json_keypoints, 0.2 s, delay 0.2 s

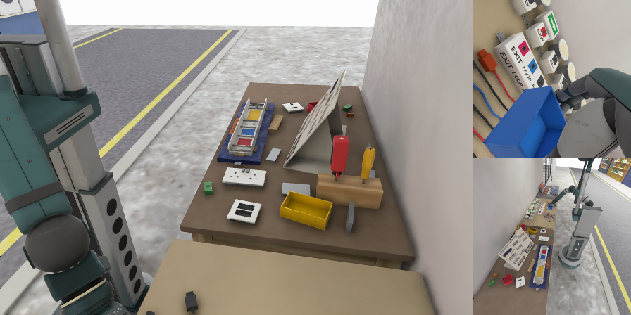R 489 581 181, 48 -2 -87, 5 100 0, 82, tips 15 -1 125, 23 98 126, 6 93 126. Base. Camera 630 779 688, -82 -20 -54, -22 97 -3
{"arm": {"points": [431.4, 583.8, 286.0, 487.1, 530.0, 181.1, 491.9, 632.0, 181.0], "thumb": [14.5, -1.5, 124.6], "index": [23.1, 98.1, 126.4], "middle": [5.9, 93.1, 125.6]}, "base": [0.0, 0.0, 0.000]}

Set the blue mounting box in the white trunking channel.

{"arm": {"points": [430.6, 583.8, 286.5, 486.8, 537.3, 181.7, 491.0, 624.3, 181.6], "thumb": [13.7, 8.1, 125.5], "index": [23.1, 97.8, 126.4], "middle": [6.8, 84.9, 125.5]}, "base": [-54.5, -0.1, 0.004]}
